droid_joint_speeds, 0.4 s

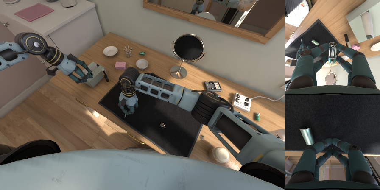R joints 52 -1 -78 78 -117 90 9, 351 108 39, -21 10 -97, -42 -91 0, 0, tips 19 -7 131, 19 6 130, -19 8 131, -19 -8 131. L joints 84 84 -92 110 -76 63 47, 452 313 174, 18 -39 -90, 90 43 0, 14, tips 19 15 130, 19 -15 130, -19 -17 130, -19 16 130. Torso joints 685. Base. Head 6 60. Camera 119 9 618, 49 5 -87, 10 -100 0

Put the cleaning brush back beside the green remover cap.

[0.04, -0.02, -0.15, 0.09, -0.22, -0.01, 0.16, 1.00, 0.000, 0.000, 0.000, 0.000, 0.000, 0.000, 0.000, 0.000, 0.000, 0.000, 0.000, 0.000, 0.00, 0.00, 0.00, 0.00, 0.00, 0.00, 0.00, 1.00, 0.000, 0.000, 0.000, 0.000, 0.000, 0.000, 0.000, 0.000, 0.000, 0.000, 0.000, 0.000, 0.000, 0.000, 0.000, 0.000, 0.00, 0.00]
